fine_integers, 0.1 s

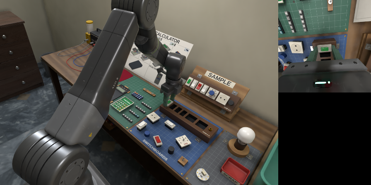R 651 99 56, 0 0 -100, 100 0 0, 47. Base. Camera 28 -288 679, 56 54 -63, 71 -70 4
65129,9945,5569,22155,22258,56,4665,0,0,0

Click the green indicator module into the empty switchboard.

65107,10021,5874,22172,22277,-81,5965,-15,5,-1
